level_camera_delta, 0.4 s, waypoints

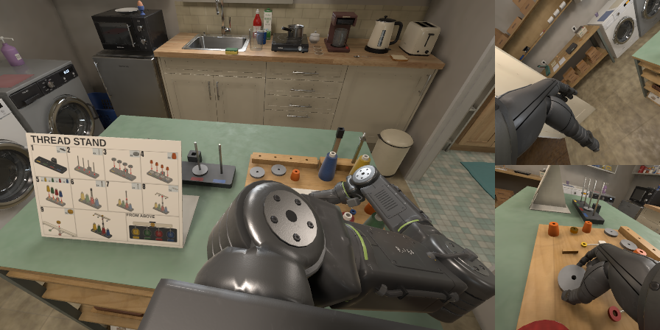R 188 595 416, -30 88 -36, -77 0 64, 32, tips 13 8 105, 12 70 105, 5 37 58, -8 33 52, -17 33 47. L -417 147 -172, 0 100 0, 99 0 -17, 81, tips 13 10 103, 18 -89 104, 3 -90 105, -11 -90 102, -24 -88 86. Base. Head -80 42. Camera 616, 0 67 74, 100 0 0

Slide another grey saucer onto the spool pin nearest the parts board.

R446457542500526500488t500502500i501498500m500500497r499501498l500501498 L500500500 B500500500
